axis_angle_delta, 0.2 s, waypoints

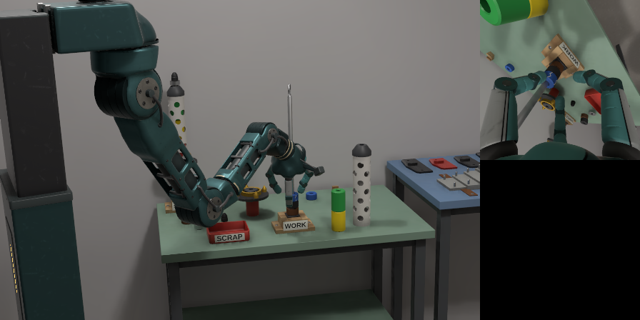R 567 293 114, 19 39 -90, -98 0 -21, 51, tips 0 -34 152, 29 17 152, -29 17 152. Base. Camera -251 -1392 721, 36 90 -26, 92 -38 -4

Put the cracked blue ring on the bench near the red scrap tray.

position: 1.6 2.1 -1.8; rotation: 0.00 -0.94 -0.34 0.4; gripper: 3.5; thumb: 0.0 0.8 0.0; index: -0.7 -0.4 -0.1; middle: 0.7 -0.4 -0.1
base: 0.0 0.0 0.0
